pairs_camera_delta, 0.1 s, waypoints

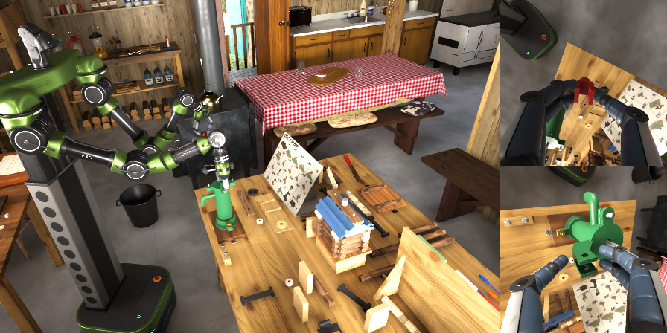R -120 78 1543, -4 62 78, -31 -75 58, 45, tips 0 -32 146, 12 31 147, -12 30 146. L -241 -176 1836, 7 84 55, 79 -38 49, 18, tips 0 18 144, 12 -17 145, -12 -18 145. Base. Camera 1190, -7 -84 -54

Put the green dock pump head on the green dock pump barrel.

R: position x=-1 y=-6 z=-10 rotation rx=-0.5 ry=+0.1 rz=-0.1 grip=+2 thumb thumb_x=+0 thumb_y=-1 thumb_z=+0 index index_x=+0 index_y=+1 index_z=+0 middle middle_x=+0 middle_y=+2 middle_z=+1 | L: position x=-1 y=+0 z=+0 rotation rx=-0.1 ry=-0.2 rz=-0.2 grip=-15 thumb thumb_x=+0 thumb_y=-23 thumb_z=-10 index index_x=+0 index_y=+20 index_z=-9 middle middle_x=+0 middle_y=+22 middle_z=-10 | base forward=+0 left=+0 turn_left=+0.0
